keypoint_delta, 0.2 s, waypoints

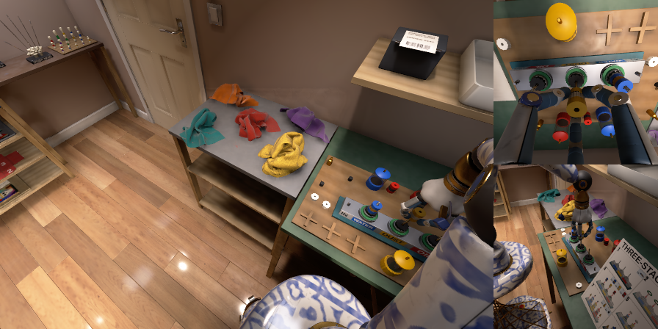R 465 541 255, 0 100 0, -40 0 92, 21, tips 0 -18 146, 17 10 146, -16 9 146. Base. Camera 682, 0 78 63, 100 0 0

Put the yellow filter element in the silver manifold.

R501530501492500512504500484t500507497i491495496m508496496 B500500500
